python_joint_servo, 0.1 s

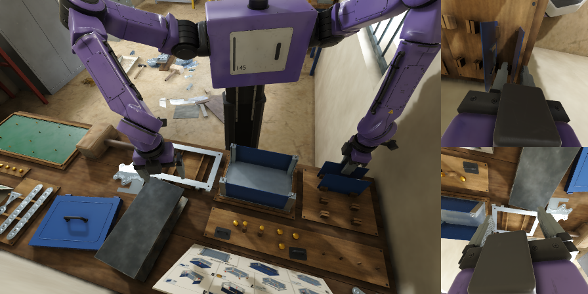R joints 148 52 20 110 -43 -75 53, 468 -331 242, 0 0 -100, 0 -100 0, 94. L joints 134 15 -2 119 -27 -18 -88, 414 299 96, 1 0 -100, -94 35 -1, 30. Torso joints 817. Base. Camera 797 -169 765, -62 2 -78, 8 100 -4
right.servo_j([2.577, 0.910, 0.346, 1.928, -0.756, -1.314, 0.921])
right.gripper.move(0.094)
left.servo_j([2.341, 0.259, -0.042, 2.068, -0.463, -0.320, -1.537])
left.gripper.move(0.030)
torso.move(0.817)
base.move(0.000, 0.000, 0.000)

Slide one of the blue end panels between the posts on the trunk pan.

right.servo_j([2.574, 0.908, 0.348, 1.926, -0.755, -1.314, 0.920])
left.servo_j([2.337, 0.261, -0.041, 2.064, -0.462, -0.323, -1.537])
left.gripper.move(0.002)
